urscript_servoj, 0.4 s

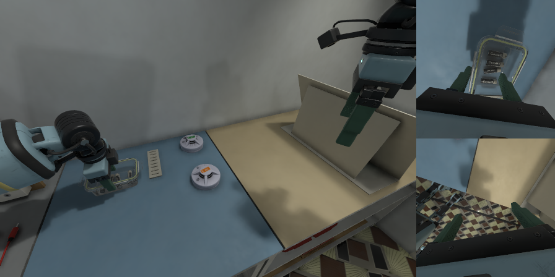R joints 146 47 -89 96 -68 109 -2, 482 -263 302, -2 0 -100, 82 -58 -1, 110. L joints 105 52 -75 102 -108 91 -22, 554 306 55, 17 7 -98, 92 35 19, 61. Torso joints 376. Base. Camera 211 0 472, 79 0 -61, 0 -100 0
servoj([2.5549, 0.8211, -1.5453, 1.6783, -1.1813, 1.9075, -0.0262]) # right
rq_move(0) # right
servoj([1.8245, 0.9144, -1.3099, 1.7741, -1.8892, 1.5914, -0.3831]) # left
rq_move(113) # left
set_torso([0.376])
set_base([0.000, 0.000, 0.0000])

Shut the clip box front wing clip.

servoj([2.5557, 0.8221, -1.5448, 1.6793, -1.1808, 1.9080, -0.0258]) # right
servoj([1.8447, 0.9145, -1.2961, 1.7746, -1.8551, 1.6262, -0.3883]) # left
rq_move(118) # left
set_base([0.000, 0.000, 0.0002])
